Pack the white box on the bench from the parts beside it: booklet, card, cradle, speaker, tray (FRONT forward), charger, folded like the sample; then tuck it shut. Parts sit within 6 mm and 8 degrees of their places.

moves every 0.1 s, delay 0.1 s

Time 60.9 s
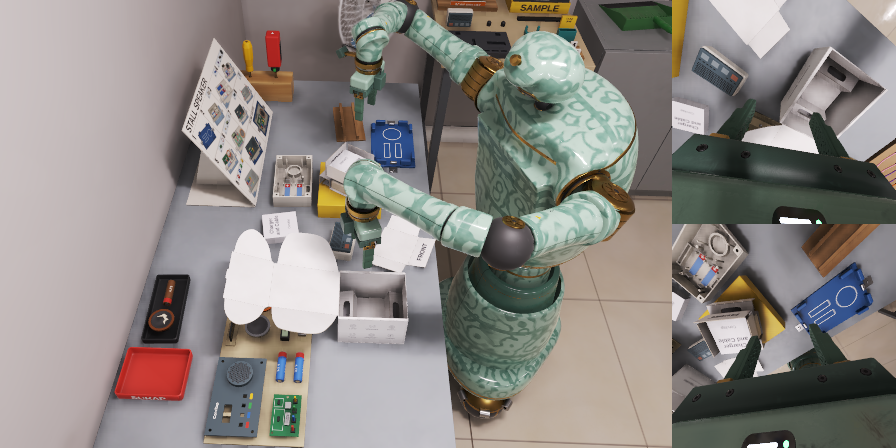C549 R523732554500600500546500589068e551697618 L515744447501600501514501401076e574686404

L495500520501531501500
L495500521500531501500
L494499523500531501500
L494499524500531500500
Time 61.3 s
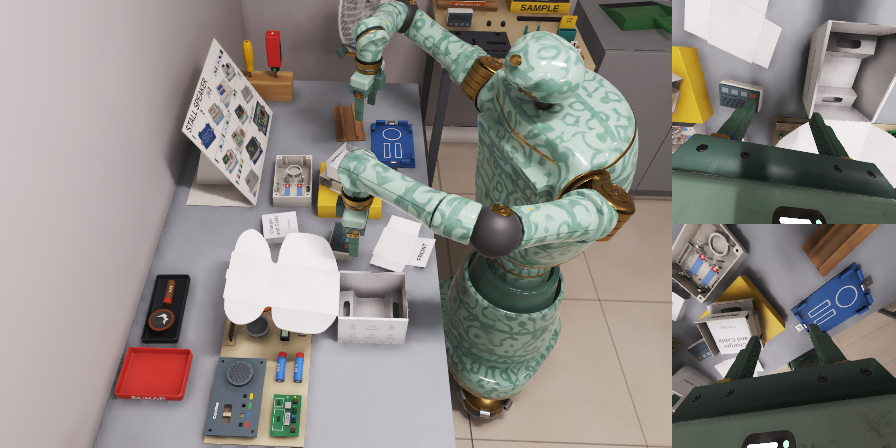C549 R523732554500600500546500589068e551697618 L513744455501600501469501405076e570686412

L494499523500531500500
L494500522500530501500
L494501522501531501500
L494503520501531501500
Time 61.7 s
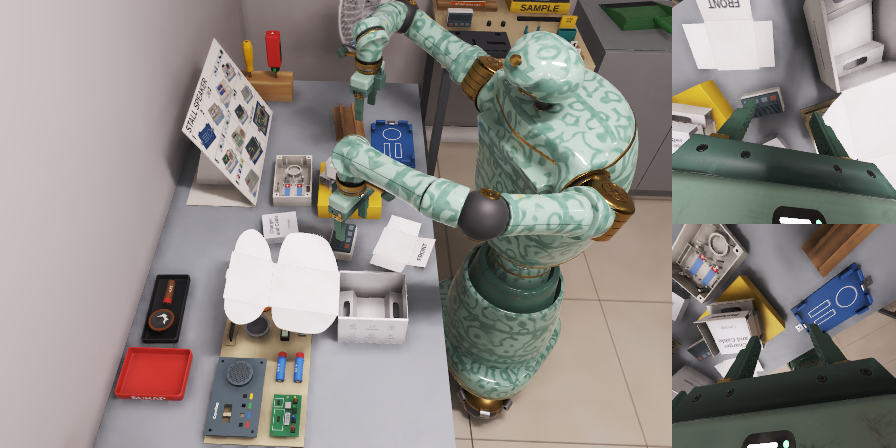C549 R523732554500600500546500589068e551697618 L510744465501600500431501428076e566686421

L495505519500531501500
L496507517500531501500
L496509517500531500500
L496512515500531500500
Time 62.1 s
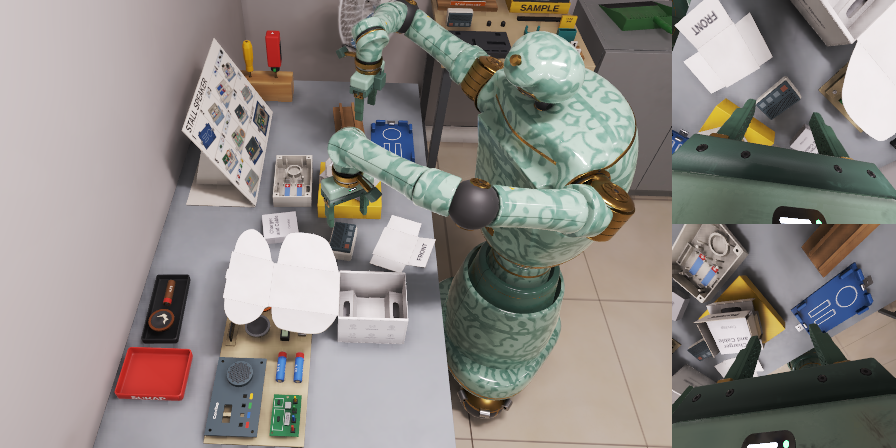C549 R523732554500600500546500589068e551697618 L508747472500600500408500461076e565687426

L496514513501531501500
L497517511501530501500
L498517509500527501500
L499511506500517500500
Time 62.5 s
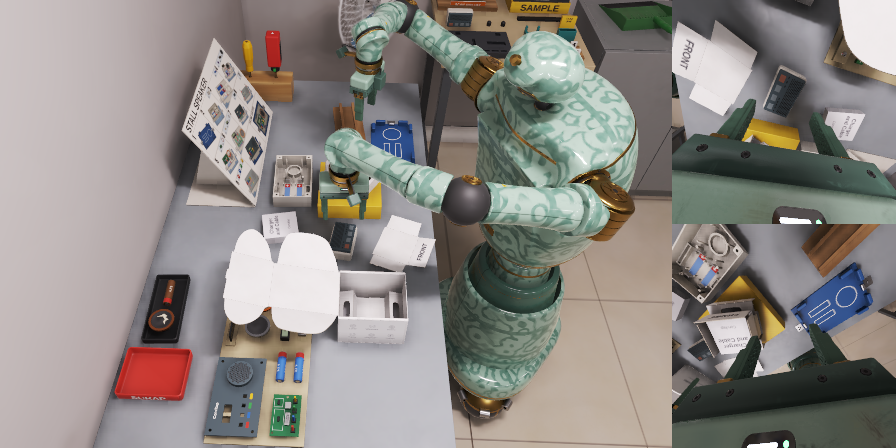C549 R523732554500600500546500589068e551697618 L507753478500600501400500504076e563690431

L499503502500507500500
hold
hold
L501499500
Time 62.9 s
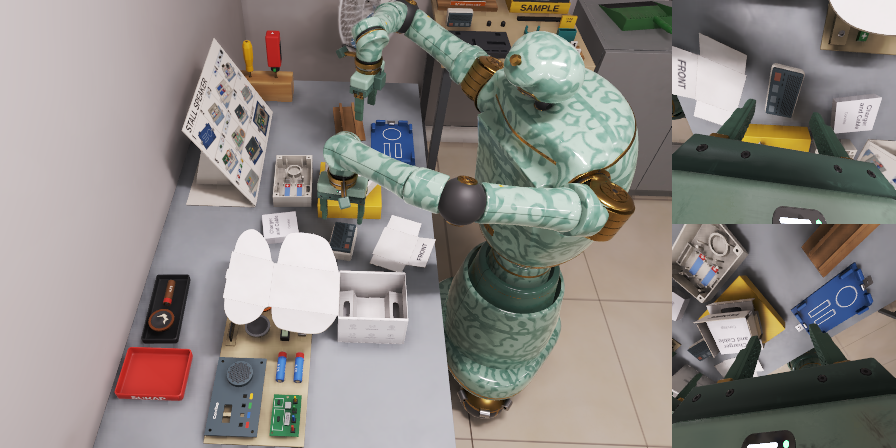C549 R523732554500600500546500589068e551697618 L506756479500600500402500520076e562692433

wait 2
L501513501
L501527501
L501534501
L500533501
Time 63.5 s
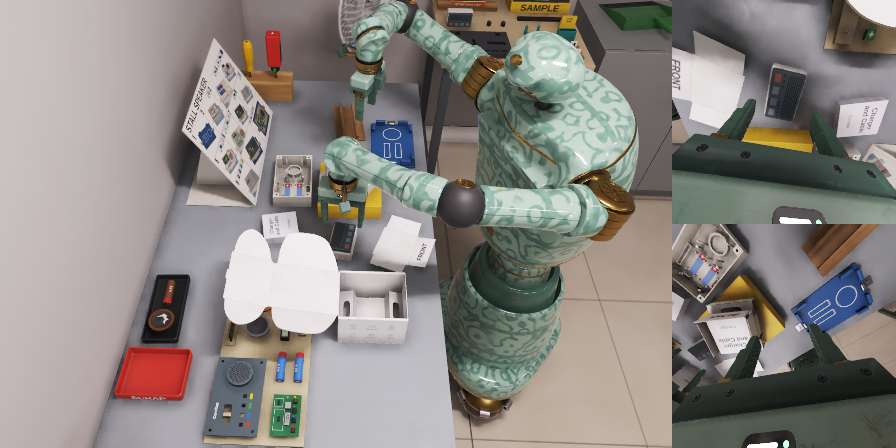C549 R523732554500600500546500589068e551697618 L506761479500600500402500520076e561695433

L501527501500499501500
L501519501
L500509500
L500503500
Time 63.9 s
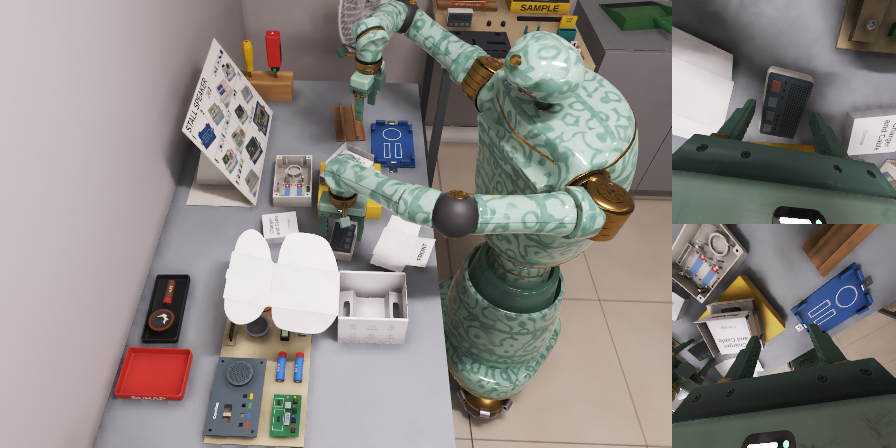C549 R523732554500600500546500589068e551697618 L506773480500600500402500519076e560702433

hold
L501499500500500500478
hold
hold
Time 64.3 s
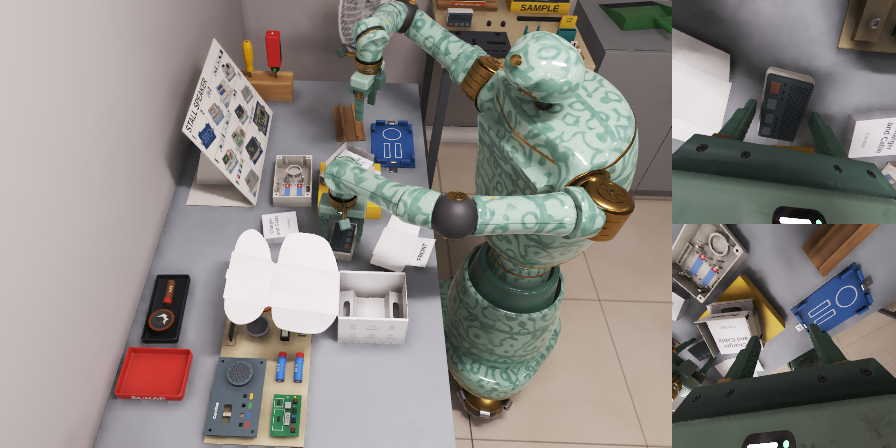C549 R523732554500600500546500589068e551697618 L506774480500600500402500519060e560703433

hold
L501499500500500500492
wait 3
L500487500
L500473500
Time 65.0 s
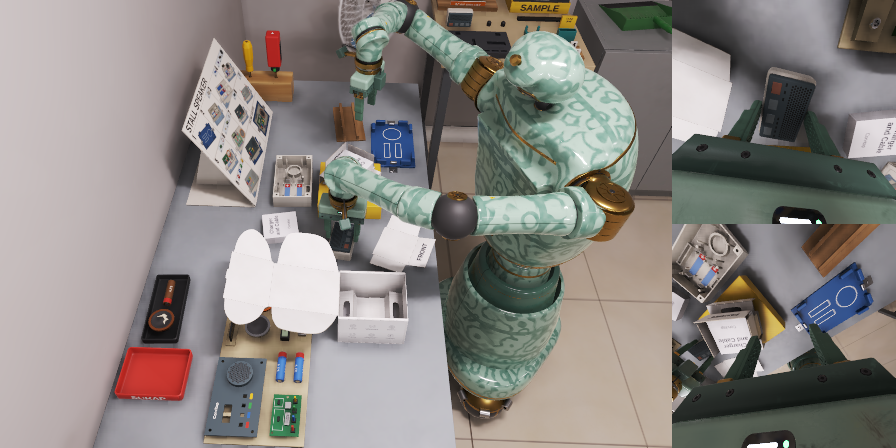C549 R523732554500600500546500589068e551697618 L506773480500600500402500519060e560703433

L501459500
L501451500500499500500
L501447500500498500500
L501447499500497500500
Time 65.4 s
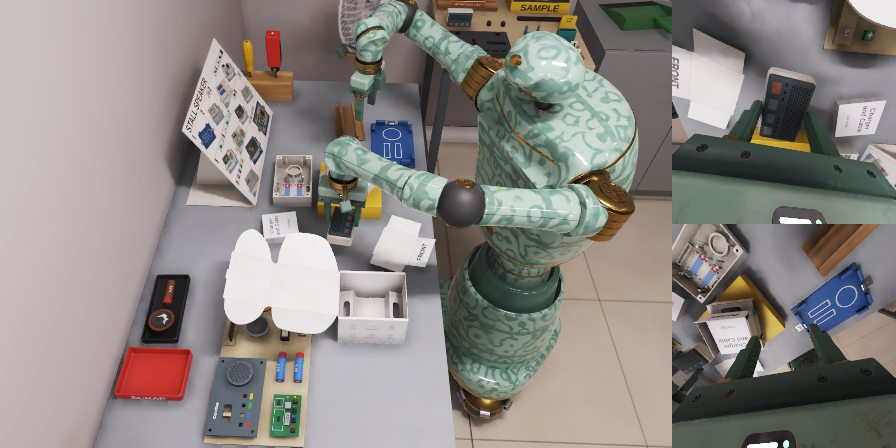C549 R523732554500600500546500589068e551697618 L506756480500600500402500518060e562694433

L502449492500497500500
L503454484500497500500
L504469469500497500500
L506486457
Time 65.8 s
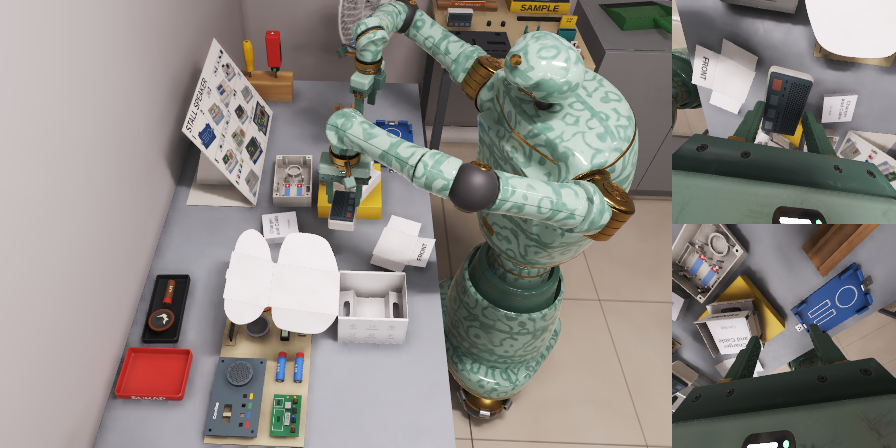C549 R523732554500600500546500589068e551697618 L507735473499600500401499513052e566680429

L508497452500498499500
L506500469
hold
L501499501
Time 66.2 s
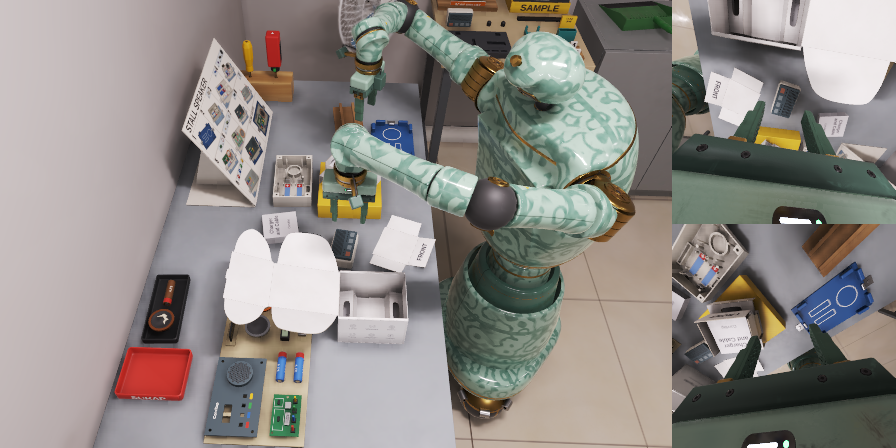C549 R523732554500600500546500589068e551697618 L509734460500600501401500512052e570679419

hold
hold
L499512507500501500524
L498525516500503500500
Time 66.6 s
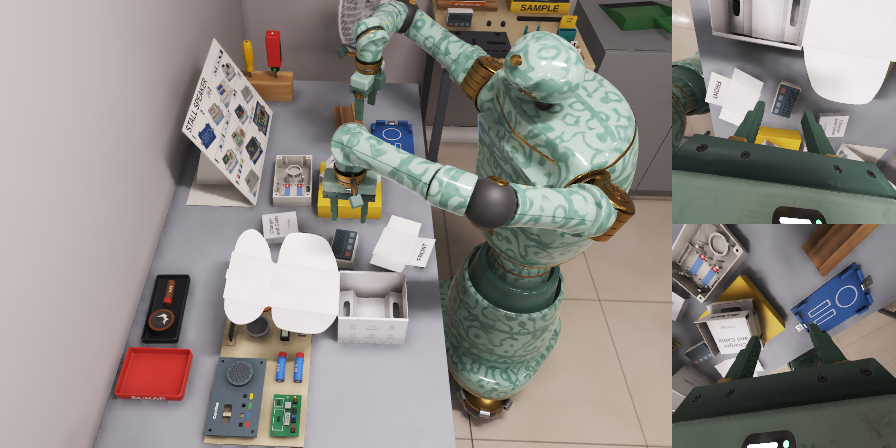C549 R523732554500600500546500589068e551697618 L509736461500600500401500512066e569680420

L497535523500504500500
L496539526500505500500
L497536523500504500500
L498528518500503501500
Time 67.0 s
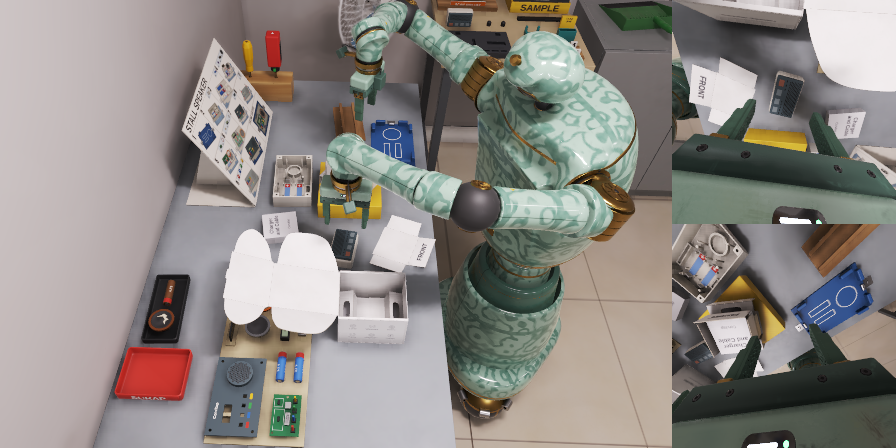C549 R523732554500600500546500589068e551697618 L508750470501600500402501518076e565686424

L499515510500502501500
L500505504
hold
hold
hold
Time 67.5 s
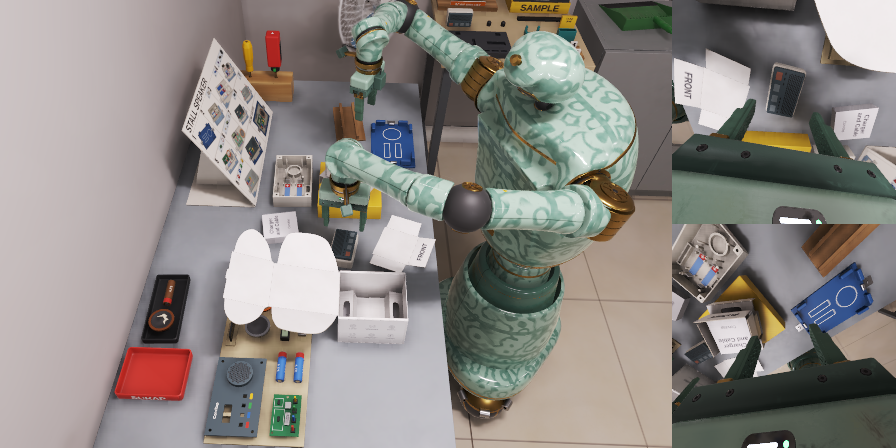C549 R523732554500600500546500589068e551697618 L507756473500600500402500520076e563691428

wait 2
L500513500
L500527499
L500534499
L500532499
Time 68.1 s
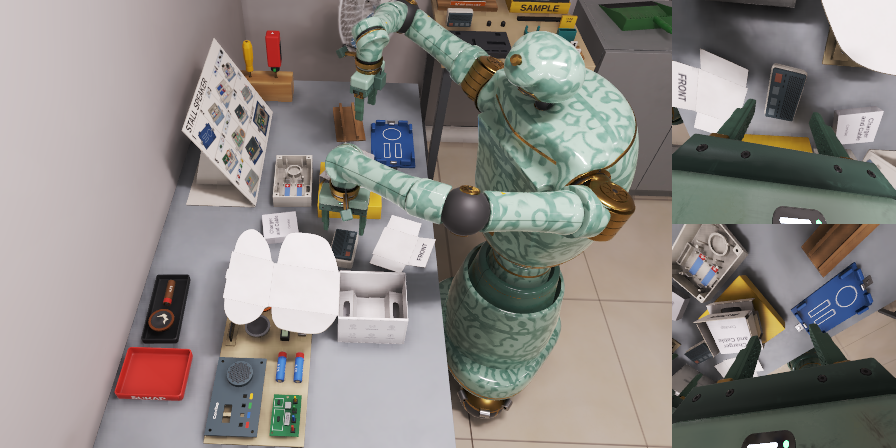C549 R523732554500600500546500589068e551697618 L507761473500600500402500520076e562694427

L501527500
L501520500
L500510500
hold
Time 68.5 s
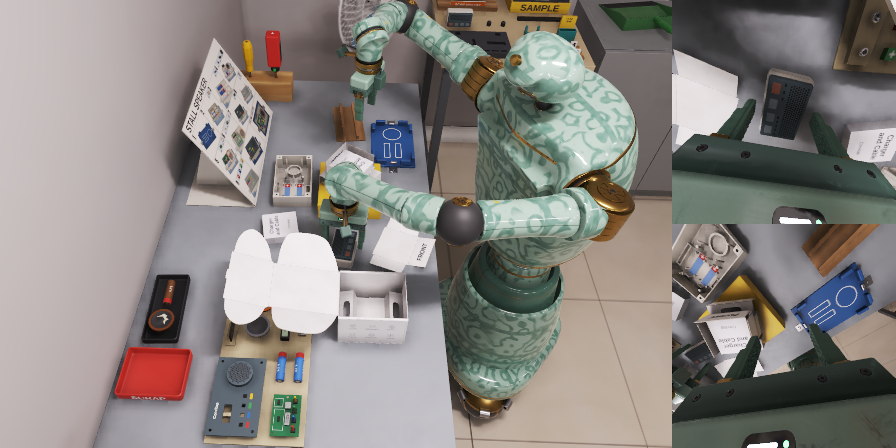C549 R523732554500600500546500589068e551697618 L507773473500600500402500520076e561702427

hold
L501500500500500500475
L501500500
hold
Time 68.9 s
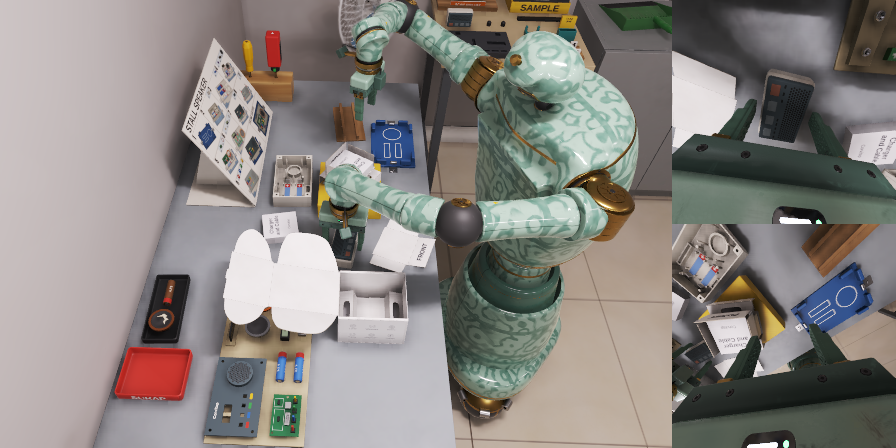C549 R523732554500600500546500589068e551697618 L507774473500600500402500520060e561702427

hold
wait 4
L501486500
L500471500
L500455500500499500500
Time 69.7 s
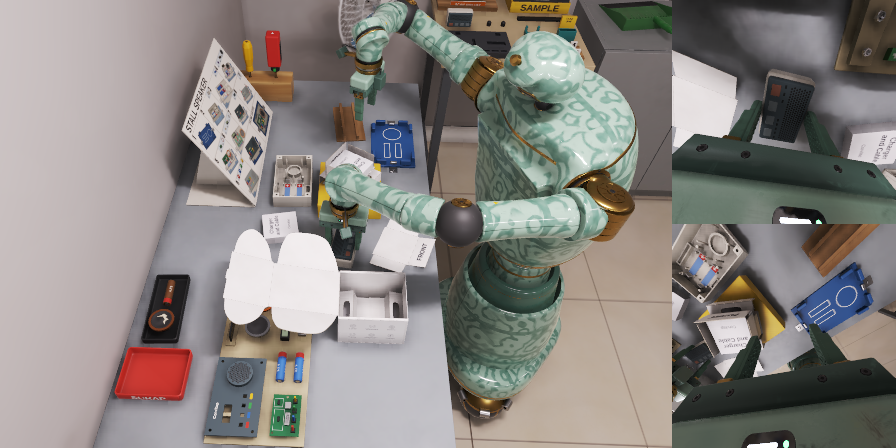C549 R523732554500600500546500589068e551697618 L507772473500600500402500520060e561701427

L501447500
L501443500500498500500
L500443499500497500500
L502444496
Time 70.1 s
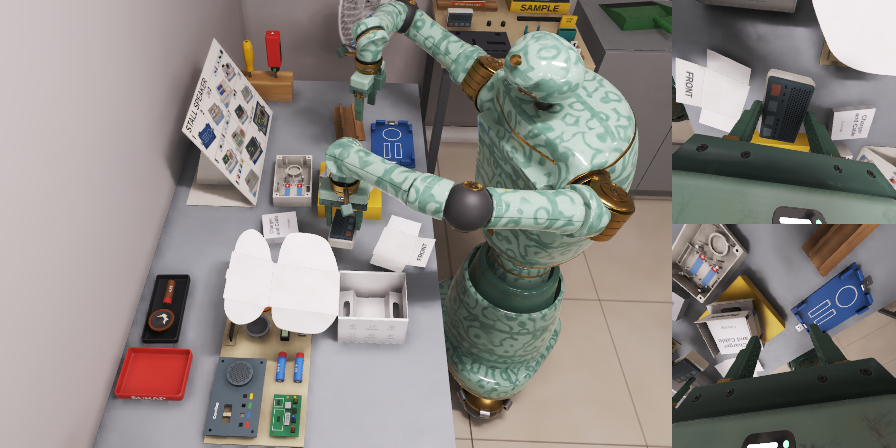C549 R523732554500600500546500589068e551697618 L507751473500600500402500518060e564689428

L504446490500498500500
L508452478500497500500
L511460466500497500500
L514473456500497500500
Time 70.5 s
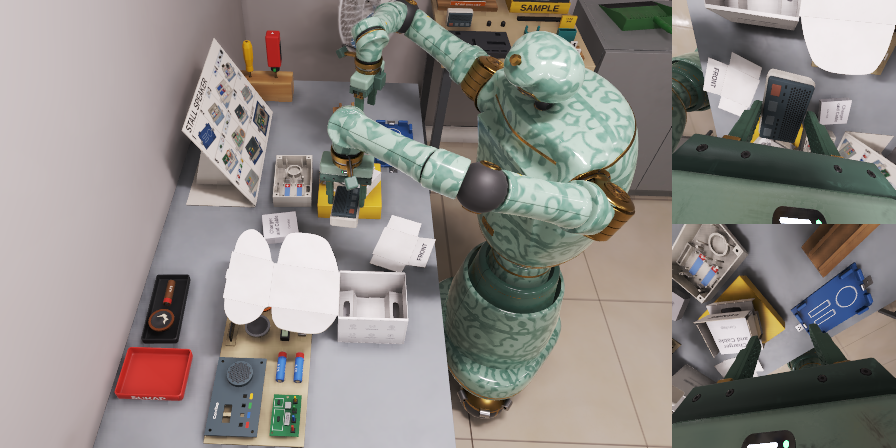C549 R523732554500600500546500589068e551697618 L509727466500600500401500514060e570674424

L516486451500497500500
L517495447500497499500
L517500446
L517508448499498500500
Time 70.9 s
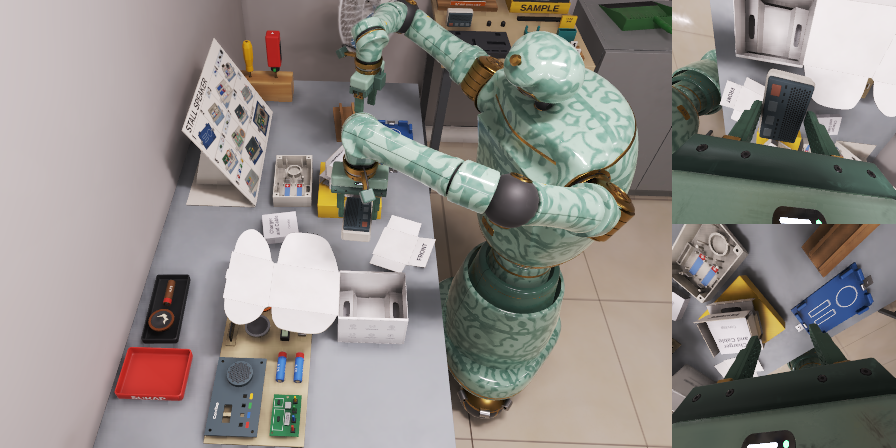C549 R523732554500600500546500589068e551697618 L514722448500600501401499510060e577671411

L516516451499497500500
L514529458500497499500
L510537469500497499500
L506537483500498500500
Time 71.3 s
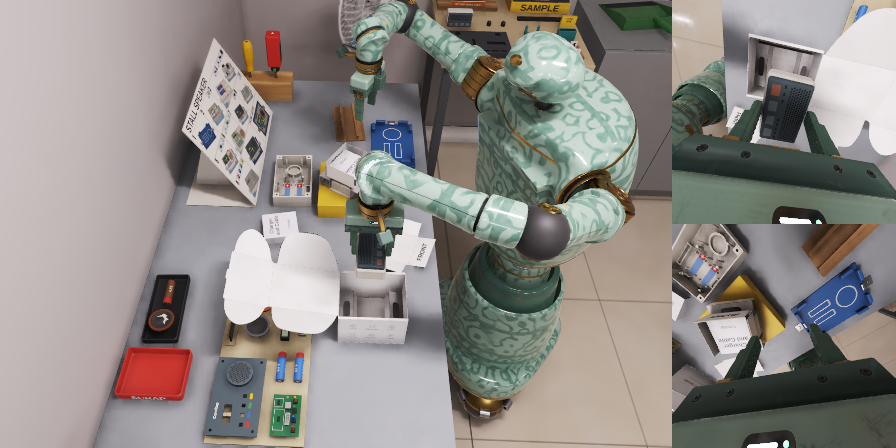C549 R523732554500600500546500589068e551697618 L521731426500600500400500506060e587677393

L503530494
L502517499500499500500
hold
L500499501
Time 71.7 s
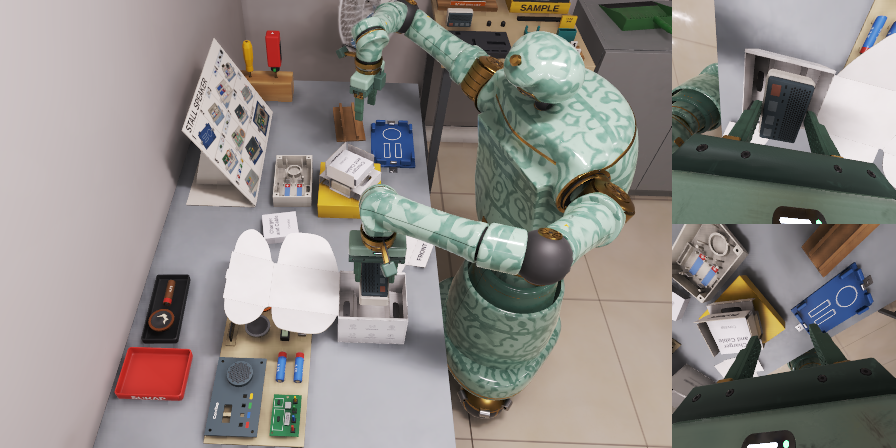C549 R523732554500600500546500589068e551697618 L522742423500600500400500504060e587681391

hold
hold
hold
hold
L500511501
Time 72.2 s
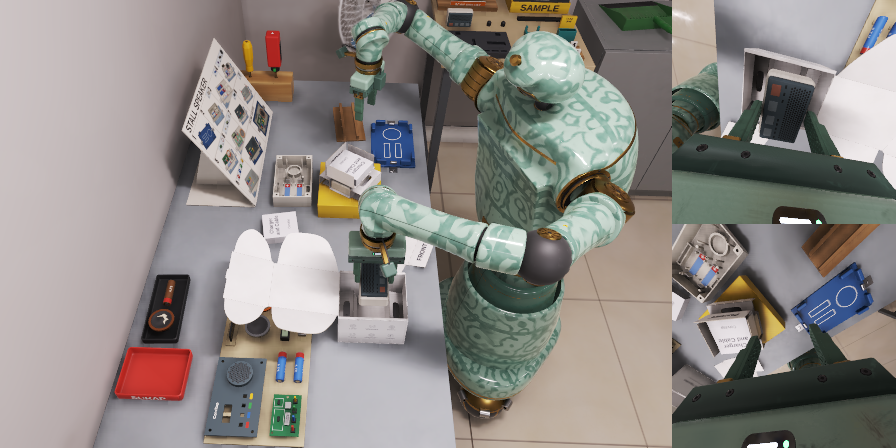C549 R523732554500600500546500589068e551697618 L521742423500600500400500504060e587681391

L500524501
L500533501
L500534501
L501536500
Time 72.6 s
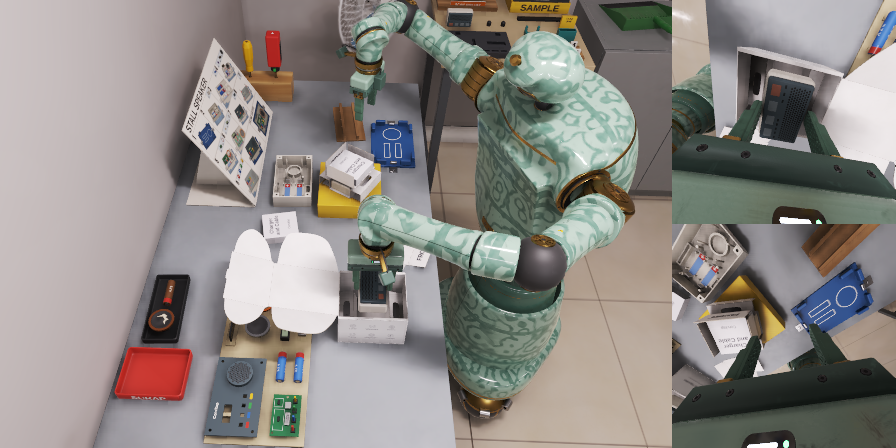C549 R523732554500600500546500589068e551697618 L521752424500600500400500504060e584688390

L501535500
L501529500
L501522500
L501517501
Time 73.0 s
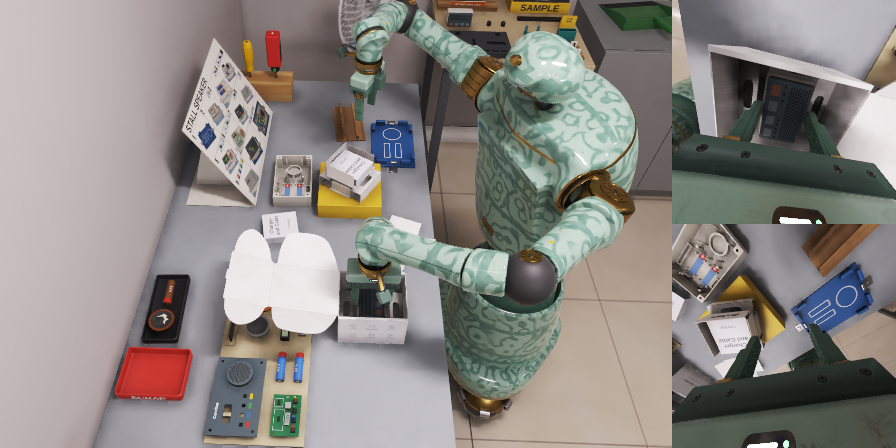C549 R523732554500600500546500589068e551697618 L521765424500600500400500504060e583694389

L501515501
L500508500
L500503500500500500510
L500499500500500500506
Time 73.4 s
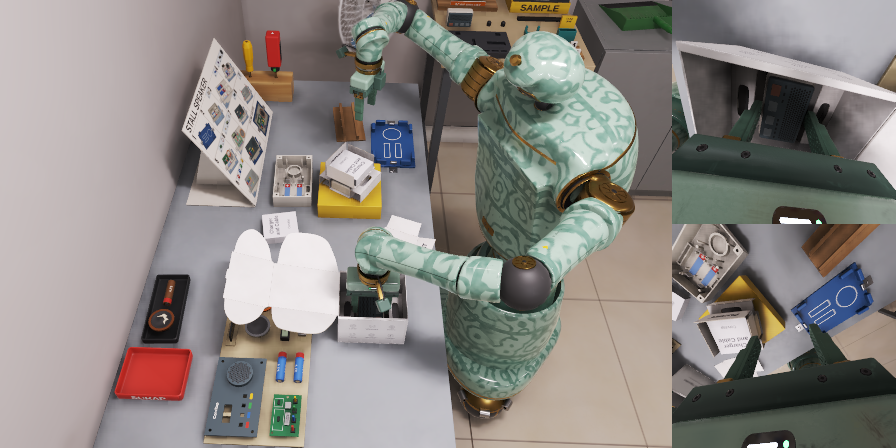C549 R523732554500600500546500589068e551697618 L521772424500600500400500504060e582698389

L501498500
L501498500
hold
hold
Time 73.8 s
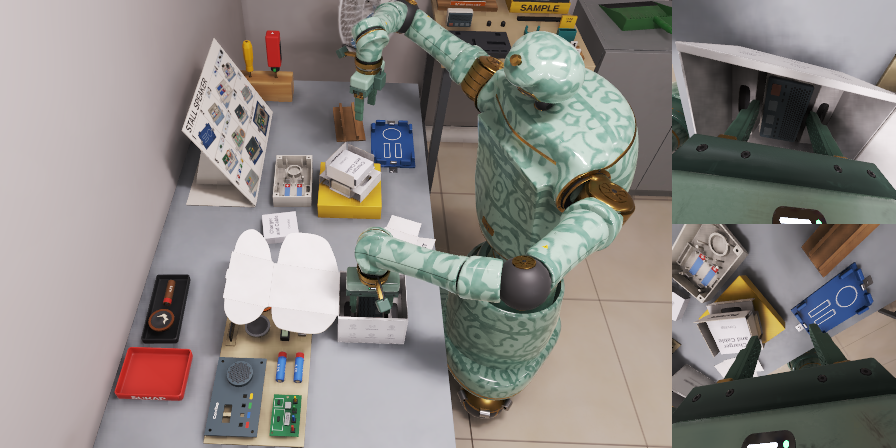C549 R523732554500600500546500589068e551697618 L521772424500600500400500504066e582697389

L501489500
L501478500
L500466500
L500460500
